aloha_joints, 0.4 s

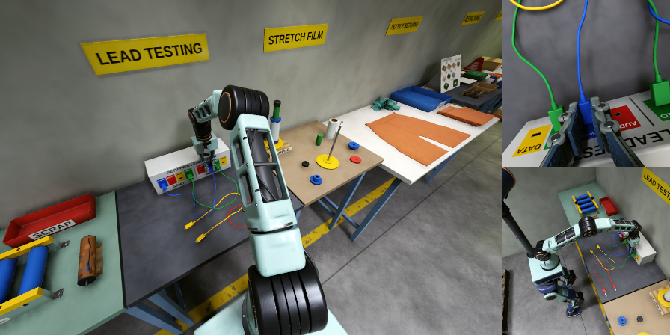R joints 22 54 23 70 -22 57 6, 655 -100 71, 4 -1 -100, 4 100 -1, 15. Torso joints 381. Base. Camera -10 90 683, 62 -40 -68, -54 -84 0
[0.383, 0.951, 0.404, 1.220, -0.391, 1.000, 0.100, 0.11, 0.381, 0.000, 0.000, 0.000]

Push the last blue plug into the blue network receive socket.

[0.388, 0.942, 0.405, 1.240, -0.389, 0.989, 0.100, 0.00, 0.381, 0.000, 0.000, 0.000]
